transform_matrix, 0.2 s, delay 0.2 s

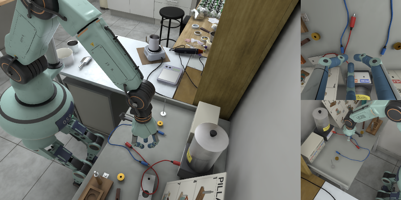R 482 -98 93, 10 -8 -99, 67 74 1, 17, tips 0 -16 146, 14 9 147, -14 8 146. Base. Camera 563 -449 745, -14 66 -74, 97 24 4
matrix: -0.734 0.671 0.104 0.482 0.666 0.741 -0.084 -0.098 -0.134 0.008 -0.991 0.093; gripper: 0.017; thumb: 0.000 -0.016 0.146; index: 0.014 0.009 0.147; middle: -0.014 0.008 0.146
base: 0.000 0.000 0.000

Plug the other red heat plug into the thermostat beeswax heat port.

matrix: -0.916 0.385 -0.112 0.463 0.391 0.920 -0.037 -0.093 0.088 -0.077 -0.993 0.085; thumb: 0.000 -0.016 0.147
